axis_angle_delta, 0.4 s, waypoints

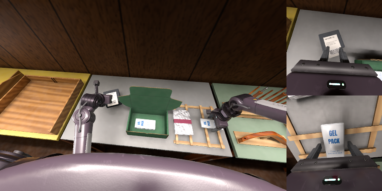R 435 -435 31, 0 1 -100, 100 -4 0, 88. L 503 271 167, 64 1 -77, 0 -100 0, 32. Base. Camera 126 5 759, 57 5 -82, 9 -100 0

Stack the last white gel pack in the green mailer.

right position: 0.0 0.0 0.0; gripper: 6.3
left position: 0.0 0.0 0.0
base: 0.0 0.0 0.0
